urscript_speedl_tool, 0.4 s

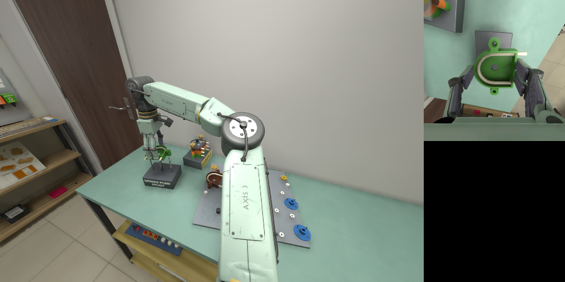R -227 335 485, 0 100 1, -10 1 -99, 73. Base. Camera 1315, 0 52 86, 100 0 0

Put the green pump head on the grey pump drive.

speedl(in_tool([-0.012, 0.000, 0.009, 0.00, 0.00, 0.08]), a=5)
rq_move(120)
set_base([0.000, 0.000, 0.000])
